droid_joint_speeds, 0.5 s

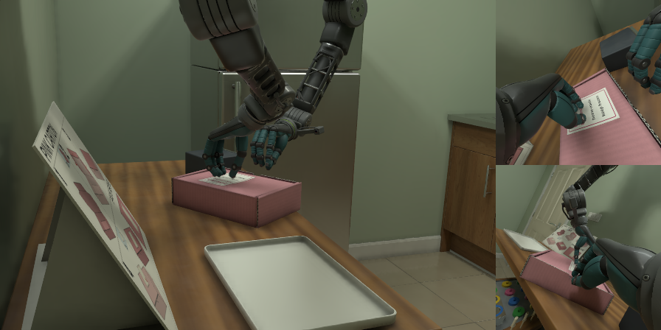R joints -26 43 -52 82 -29 48 26, 33 -102 86, -2 66 -75, 19 74 64, 0, tips 15 38 125, 21 51 126, 4 52 125, -12 55 121. L joints -23 28 -75 100 119 65 -85, 79 30 87, 7 -1 -100, -99 11 -7, 12, tips 15 -33 124, 21 -60 125, 4 -60 125, -12 -61 121. Torso joints 636. Base. Camera -417 1053 365, 39 -89 -23, -91 -40 2

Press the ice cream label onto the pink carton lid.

[0.15, -0.24, -0.05, -0.38, -0.04, 0.11, -0.04, 1.00, 0.004, 0.037, -0.014, -0.002, -0.018, -0.008, 0.000, -0.011, -0.004, 0.000, -0.005, 0.000, 0.04, -0.18, -0.02, -0.18, 0.07, 0.01, -0.02, 0.87, 0.000, 0.000, 0.000, 0.000, 0.000, 0.000, 0.000, 0.000, 0.000, 0.000, 0.000, 0.000, -0.001, 0.000, 0.000, 0.000]
